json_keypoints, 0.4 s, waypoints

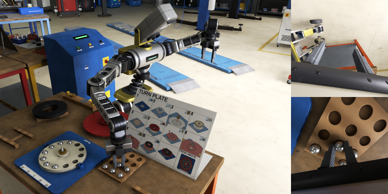R 442 -592 28, 0 0 -100, 57 82 0, 23. L 390 200 317, 0 0 -100, 97 -25 0, 70. Base. Camera 1100 -1151 793, -60 66 -45, 74 68 1
{"right": {"points": [441.5, -591.8, 148.0, 429.2, -609.9, 28.0, 454.0, -574.2, 27.9]}, "left": {"points": [390.4, 200.0, 436.9, 433.9, 188.9, 316.8, 346.6, 211.9, 317.0]}, "base": [0.0, 0.0, 0.000]}

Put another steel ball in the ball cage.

{"right": {"points": [395.5, -600.9, 181.8, 385.2, -616.4, 61.8, 406.1, -586.2, 61.7]}, "left": {"points": [390.2, 200.2, 437.0, 433.8, 189.0, 316.9, 346.4, 212.1, 317.0]}, "base": [-0.2, 0.0, 0.000]}
